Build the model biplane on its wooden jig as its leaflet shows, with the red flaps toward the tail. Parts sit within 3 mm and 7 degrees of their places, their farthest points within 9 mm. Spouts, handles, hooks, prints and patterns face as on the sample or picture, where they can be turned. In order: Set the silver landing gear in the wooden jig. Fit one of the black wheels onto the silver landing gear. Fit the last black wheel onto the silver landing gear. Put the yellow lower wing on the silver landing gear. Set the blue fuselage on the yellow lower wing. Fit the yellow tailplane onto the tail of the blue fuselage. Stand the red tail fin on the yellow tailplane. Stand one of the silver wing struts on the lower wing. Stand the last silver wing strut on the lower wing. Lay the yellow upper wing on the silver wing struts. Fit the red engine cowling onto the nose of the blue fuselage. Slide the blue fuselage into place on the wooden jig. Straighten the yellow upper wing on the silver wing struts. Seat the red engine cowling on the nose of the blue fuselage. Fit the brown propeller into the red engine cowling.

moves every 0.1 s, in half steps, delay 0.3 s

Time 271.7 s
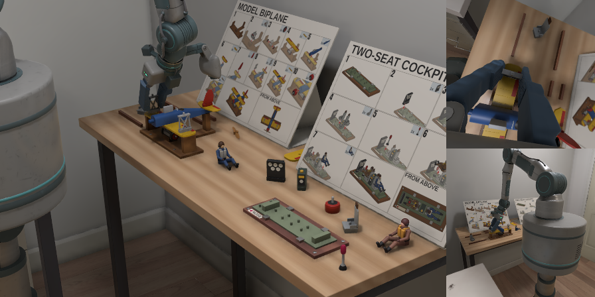C523 R453661710472584546582496557030e447518661

hold
hold
R497508501
R498500499501500498512
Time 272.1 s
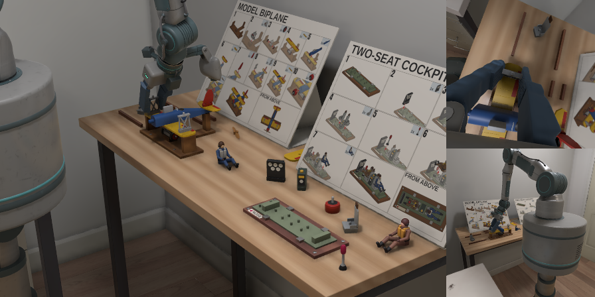C523 R454662710472584546582496557030e448519661

hold
hold
hold
hold
hold
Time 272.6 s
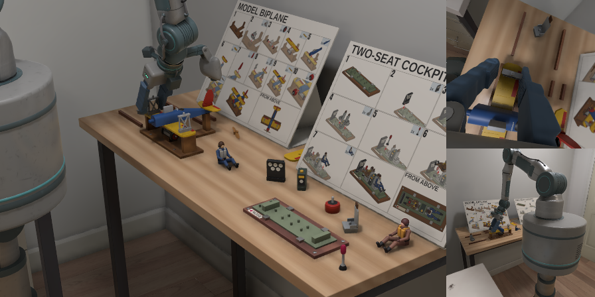C523 R454662710472584546582496557040e448519661

R498496499
hold
hold
R500496500
R502492501
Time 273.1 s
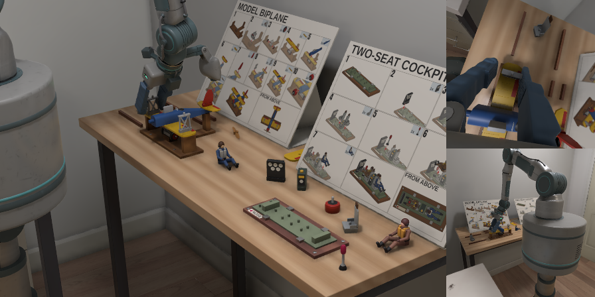C523 R454663710472584547582496557042e448519661

R504482497
R504472493
R503458490
R501446489
R488436489496496500500
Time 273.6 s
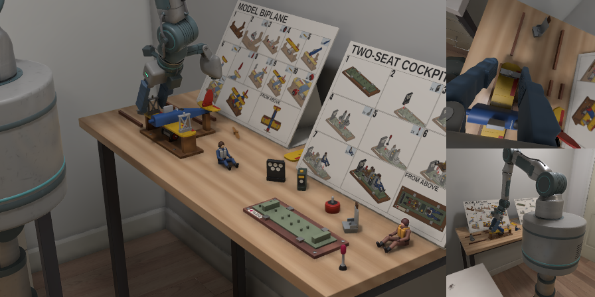C523 R454661710472584547582496557042e447517661

R474432489488492501508
R462448482476486499500
R459468474465480493500
R473484475459478483500
